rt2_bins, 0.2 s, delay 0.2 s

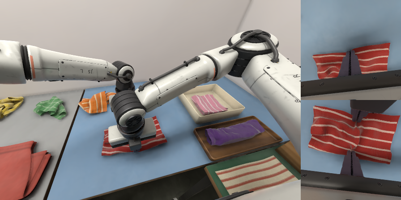R 349 -18 14, 13 0 -99, 1 -100 0, 2. L 464 -19 14, -7 -1 -100, 1 -100 1, 3. Base. Head -15 42. Camera 150 -22 438, 72 -19 -67, -26 -97 0

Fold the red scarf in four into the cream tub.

0 128 128 138 128 128 128 246 128 128 138 128 130 128 255 128 128 128 128 128
